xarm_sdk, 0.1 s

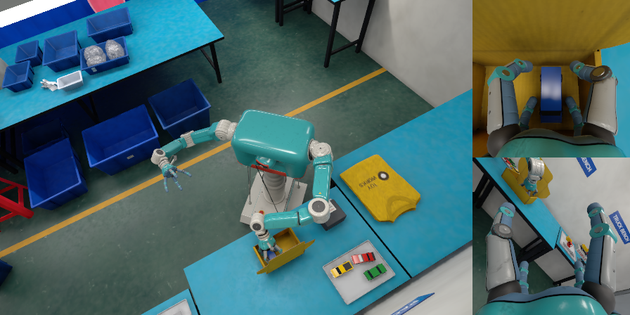R 418 -405 204, 50 86 -7, 86 -50 9, 126, tips 0 -73 123, 72 0 123, 0 72 123, -72 0 123. L 587 171 50, 43 48 -77, 89 -8 45, 77, tips 0 45 123, 45 0 123, 0 -45 123, -45 0 123. Base. Camera 901 278 1522, -46 -28 -84, -35 93 -12
right.set_servo_cartesian([418.3, -405.1, 204.0, 129.5, -83.6, 110.3])
right.set_gripper_position(850)
right.move_thumb(0.0, -72.6, 123.2)
right.move_index(72.4, 0.0, 123.3)
right.move_middle(0.0, 72.4, 123.3)
right.move_ring(-72.4, 0.0, 123.3)
left.set_servo_cartesian([586.7, 170.7, 49.9, 149.7, -27.2, 99.9])
left.set_gripper_position(518)
left.move_thumb(0.0, 45.0, 123.0)
left.move_index(44.7, 0.0, 123.0)
left.move_middle(0.0, -45.2, 122.9)
left.move_ring(-45.4, 0.0, 123.1)
base.move(0.0, 0.0, 0.0)

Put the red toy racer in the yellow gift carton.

right.set_servo_cartesian([418.0, -405.2, 204.1, 129.0, -83.6, 110.8])
left.set_servo_cartesian([584.6, 167.9, 83.4, 149.6, -27.3, 99.9])
left.set_gripper_position(519)
left.move_thumb(0.0, 45.2, 123.0)
left.move_index(44.9, 0.0, 123.0)
left.move_middle(0.0, -45.6, 122.4)
left.move_ring(-45.3, 0.0, 123.2)
